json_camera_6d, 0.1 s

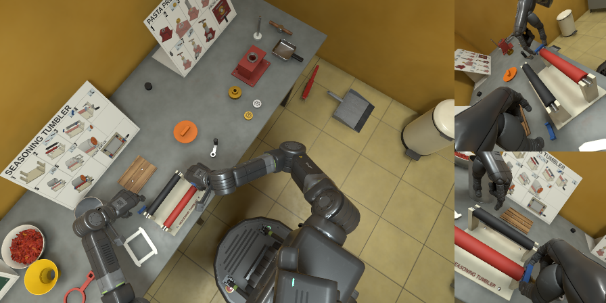R -118 123 1133, -6 38 92, -82 -54 17, 18, tips 16 25 124, 15 71 125, 6 45 63, -10 43 56, -22 42 51. L -336 204 1120, 1 29 96, -63 74 -21, 33, tips 15 -14 124, 15 -80 126, 7 -43 74, -10 -41 66, -21 -39 59. Base. Camera 1225, -1 -29 -96
{"right": {"position": [-0.118, 0.123, 1.133], "rotation": [-0.565, 0.748, -0.348, -0.822, -0.543, 0.171], "gripper": 0.018, "thumb": [0.016, 0.025, 0.124], "index": [0.015, 0.071, 0.125], "middle": [0.006, 0.045, 0.063], "ring": [-0.010, 0.043, 0.056], "little": [-0.022, 0.042, 0.051]}, "left": {"position": [-0.336, 0.204, 1.120], "rotation": [0.774, 0.604, -0.191, -0.633, 0.744, -0.215], "gripper": 0.033, "thumb": [0.015, -0.014, 0.124], "index": [0.015, -0.080, 0.126], "middle": [0.007, -0.043, 0.074], "ring": [-0.010, -0.041, 0.066], "little": [-0.021, -0.039, 0.059]}, "base": [0.000, 0.000, 0.000]}

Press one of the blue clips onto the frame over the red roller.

{"right": {"position": [-0.118, 0.124, 1.138], "rotation": [-0.544, 0.762, -0.352, -0.837, -0.521, 0.165], "gripper": 0.003, "thumb": [0.021, 0.071, 0.101], "index": [0.024, 0.024, 0.100], "middle": [0.006, 0.045, 0.063], "ring": [-0.010, 0.044, 0.056], "little": [-0.021, 0.042, 0.051]}, "left": {"position": [-0.336, 0.204, 1.120], "rotation": [0.774, 0.604, -0.191, -0.633, 0.743, -0.215], "gripper": 0.033, "thumb": [0.015, -0.013, 0.124], "index": [0.015, -0.080, 0.126], "middle": [0.007, -0.043, 0.074], "ring": [-0.010, -0.041, 0.067], "little": [-0.021, -0.039, 0.059]}, "base": [0.000, 0.000, 0.000]}
